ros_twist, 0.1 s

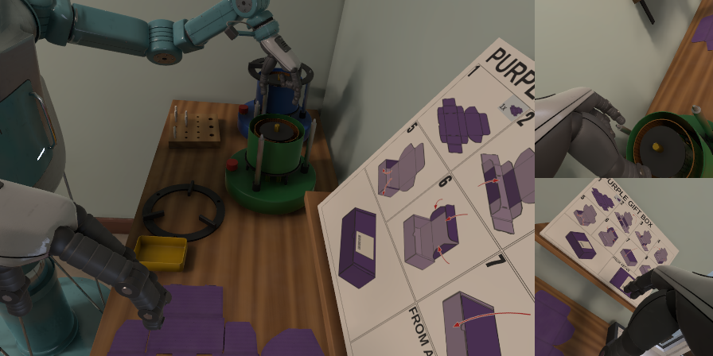R 523 -408 445, 29 0 -96, 96 0 29, 96, tips 15 -12 123, 21 106 124, 4 106 125. L 628 294 286, -1 0 -100, -95 32 1, 46, tips 15 -5 124, 15 -88 125, 6 -44 74. Base. Camera 654 -555 710, -3 78 -63, 99 12 10

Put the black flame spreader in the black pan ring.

right_twist: {linear: {x: 0.000, y: 0.000, z: 0.000}, angular: {x: 0.00, y: 0.00, z: 0.00}}
right_gripper: {position: 0.096}
right_thumb: {thumb_x: 0.000, thumb_y: 0.000, thumb_z: 0.000}
right_index: {index_x: 0.000, index_y: 0.000, index_z: 0.000}
right_middle: {middle_x: 0.000, middle_y: 0.000, middle_z: 0.000}
left_twist: {linear: {x: 0.000, y: 0.000, z: 0.000}, angular: {x: 0.00, y: 0.00, z: 0.00}}
left_gripper: {position: 0.046}
left_thumb: {thumb_x: 0.000, thumb_y: 0.000, thumb_z: 0.000}
left_index: {index_x: 0.005, index_y: -0.012, index_z: -0.001}
left_middle: {middle_x: 0.000, middle_y: -0.004, middle_z: 0.024}
cmd_vel: {linear: {x: 0.000, y: 0.000}, angular: {z: 0.00}}
